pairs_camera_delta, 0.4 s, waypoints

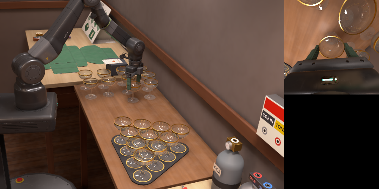R -47 -53 1889, -6 89 45, 53 -36 77, 81. Base. Camera 908, 6 -89 -45

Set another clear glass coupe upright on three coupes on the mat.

position x=+4 y=-29 z=-32 grip=-4 | base forward=+0 left=+0 turn_left=+0.0
